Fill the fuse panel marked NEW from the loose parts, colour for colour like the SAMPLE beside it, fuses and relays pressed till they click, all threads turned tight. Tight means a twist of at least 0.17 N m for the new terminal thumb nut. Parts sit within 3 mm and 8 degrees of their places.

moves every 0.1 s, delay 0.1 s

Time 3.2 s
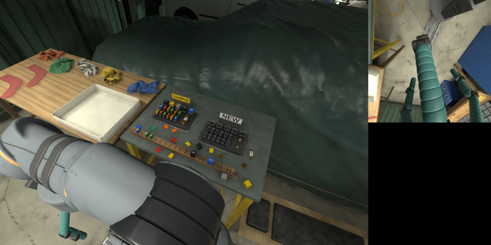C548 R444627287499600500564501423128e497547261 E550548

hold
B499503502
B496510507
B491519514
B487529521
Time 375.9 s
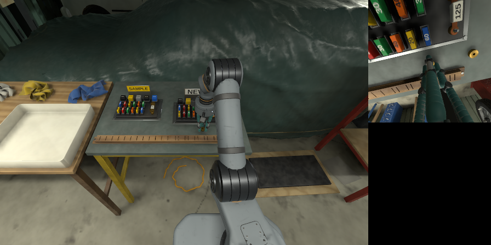C549 R527682402500600500587500549024e529570357 E500549

R500500500500500500494
hold
hold
hold
hold
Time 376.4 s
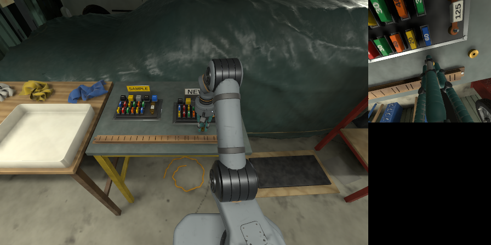C549 R527682402500600500587500549024e529570357 E500549

R500491500
R500480500500499500500
R503470503500494500500
R507465508500488500500
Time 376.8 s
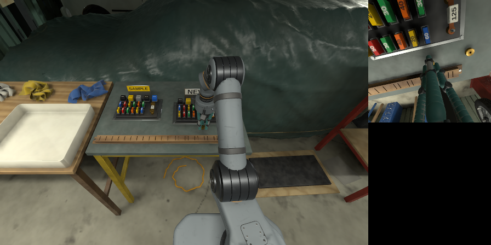C549 R527676402500600501586500551024e529568355 E500549

R513473516499477500500
R518485522499467500500
R521492526500461501500
R522494527500459501500
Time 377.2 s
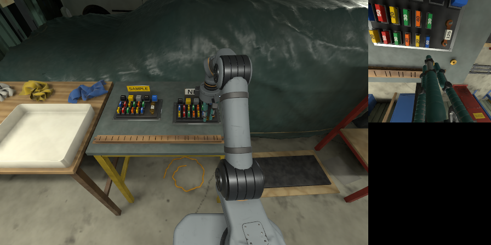C549 R533666409500600500560500580024e534567355 E500549

R522497526501460500500
R519501524501464500500
R513504517501474500500
R508504510500485500500
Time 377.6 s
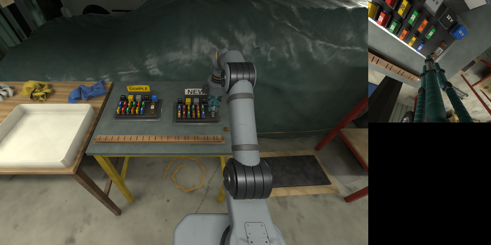C549 R542665419500600500510500600024e541576362 E500549

R503502505501493500500
hold
hold
hold
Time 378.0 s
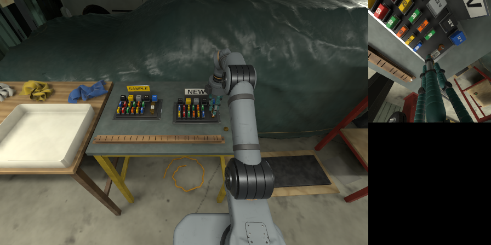C549 R543666421500600501500499600024e543579364 E500549

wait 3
R500501500
R500504500499500500500
R500506500
R500506500
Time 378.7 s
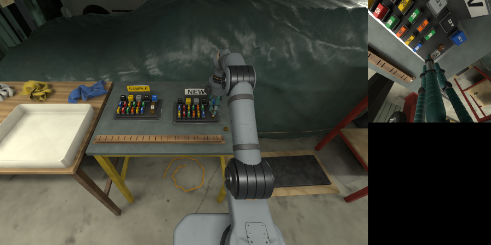C549 R543667421500600500500500600024e543579364 E500549

R500505500
R500505500
R500505500
R500505500
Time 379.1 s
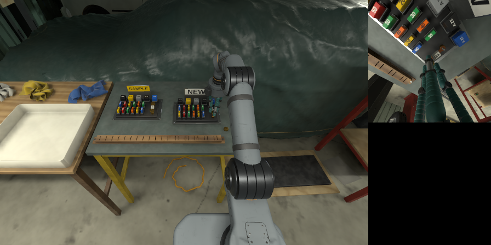C549 R543669421500600500501500600024e543581365 E500549

R500505499
R500505500
R500504500
R500504499
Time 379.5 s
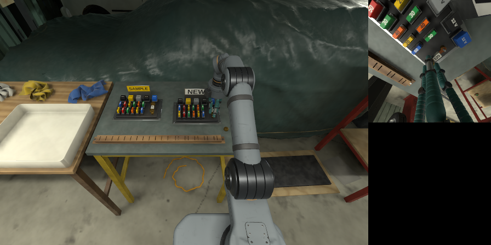C549 R543672421500600500501500600024e543581365 E500549

R500505499
R500500500500500500500
hold
hold
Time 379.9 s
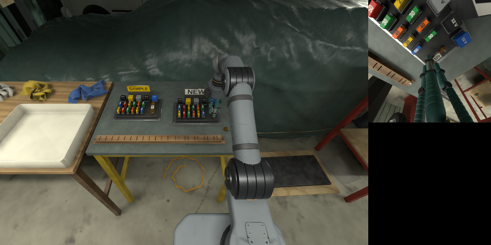C549 R543672421500600500501500600024e543581365 E500549

hold
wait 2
R500500500500500500510
R500500499499500500507
hold
